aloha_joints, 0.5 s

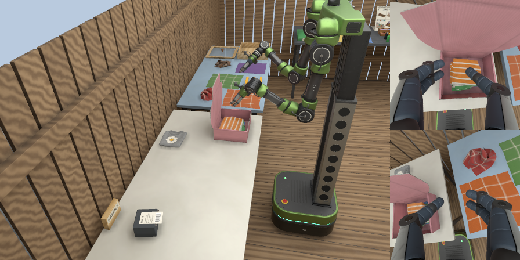R joints 34 7 115 64 -100 78, 558 -358 322, 63 8 -77, -12 -97 -20, 42, tips 0 -30 146, 12 29 146, -12 29 147. L joints -5 -1 122 43 -83 87, 556 96 299, 62 -10 -78, -9 -99 6, 40, tips 0 29 146, 12 -28 147, -12 -28 147. Torso joints 757. Base. Camera 305 1863 1299, 24 -79 -56, -97 -24 -7
[-0.090, -0.018, 2.136, 0.750, -1.449, 1.511, 0.32, 0.000, 0.029, 0.146, 0.012, -0.028, 0.147, -0.012, -0.028, 0.147, 0.600, 0.125, 2.002, 1.118, -1.746, 1.356, 0.33, 0.000, -0.030, 0.146, 0.012, 0.029, 0.146, -0.012, 0.029, 0.147, 0.757, 0.000, 0.000, 0.000]

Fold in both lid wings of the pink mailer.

[0.215, 0.124, 1.950, 1.041, -1.711, 1.086, 0.35, 0.000, 0.031, 0.146, 0.012, -0.030, 0.147, -0.012, -0.030, 0.147, 0.440, 0.188, 1.876, 1.148, -1.817, 1.047, 0.35, 0.000, -0.031, 0.146, 0.012, 0.030, 0.146, -0.012, 0.030, 0.147, 0.757, 0.000, 0.000, 0.000]
